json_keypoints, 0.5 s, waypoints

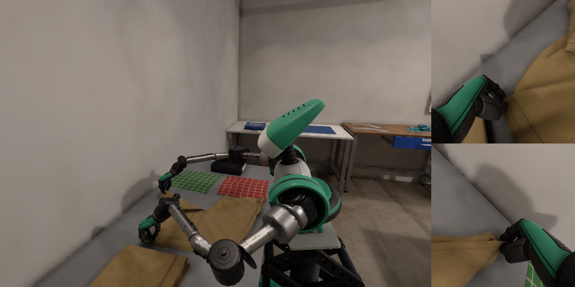R 758 -191 31, 3 1 -100, 100 9 3, 0, tips 14 47 121, 21 57 125, 3 56 123, -12 53 122, -27 54 109. L 651 181 22, 0 1 -100, -100 10 0, 0, tips 15 -44 122, 19 -59 125, 3 -57 125, -13 -53 122, -28 -54 109. Base. Camera 214 884 681, 20 -94 -29, -98 -20 -1
{"right": {"points": [755.2, -192.5, 150.5, 748.5, -192.4, 30.3, 768.4, -190.6, 30.9], "thumb": [13.9, 46.9, 120.8], "index": [20.9, 56.6, 124.9], "middle": [3.1, 55.6, 123.5], "ring": [-12.3, 52.8, 121.8], "little": [-27.3, 54.3, 109.0]}, "left": {"points": [651.3, 180.1, 142.0, 641.3, 181.8, 22.0, 661.3, 179.8, 22.0], "thumb": [15.2, -43.5, 121.7], "index": [19.0, -58.8, 125.2], "middle": [3.3, -57.2, 125.3], "ring": [-12.5, -52.6, 121.7], "little": [-28.0, -54.3, 109.1]}, "base": [0.0, 0.0, 0.000]}

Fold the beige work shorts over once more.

{"right": {"points": [744.1, -225.0, 207.5, 744.3, -224.6, 87.1, 764.2, -225.4, 88.8], "thumb": [19.0, 68.9, 108.7], "index": [19.6, 40.5, 117.8], "middle": [4.0, 49.2, 120.7], "ring": [-12.4, 51.8, 121.8], "little": [-27.0, 55.1, 109.0]}, "left": {"points": [640.9, 180.4, 172.6, 632.2, 181.9, 52.5, 652.1, 180.0, 52.7], "thumb": [18.7, -67.7, 109.2], "index": [19.5, -41.0, 118.1], "middle": [4.3, -47.4, 121.3], "ring": [-12.5, -51.7, 121.6], "little": [-27.9, -54.0, 109.1]}, "base": [0.1, 0.0, 0.000]}
